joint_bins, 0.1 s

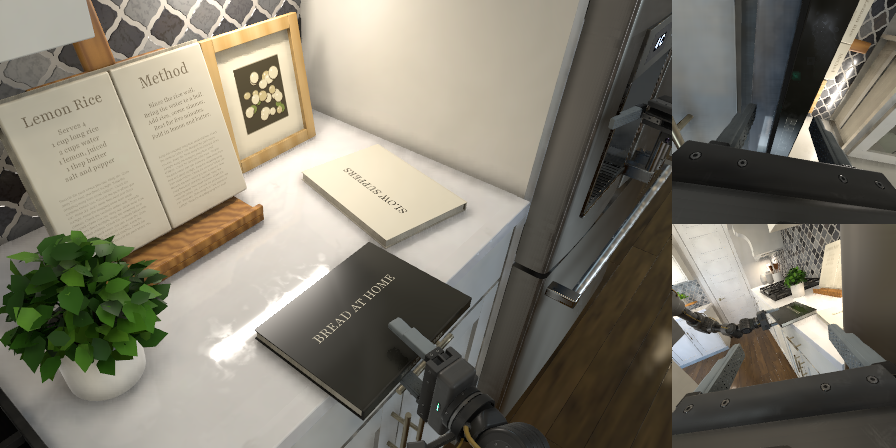R joints 1 52 9 133 -47 21 -111, 406 -217 174, 32 94 -7, 95 -32 -5, 110. L joints -6 50 -35 117 31 -10 -54, 524 336 11, 98 -20 0, 0 0 100, 70. Torso joints 751. Camera 257 795 637, 51 -60 -61, -75 -66 2

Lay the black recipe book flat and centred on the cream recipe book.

128 128 128 128 128 128 128 255 128 128 128 128 128 128 128 70 128
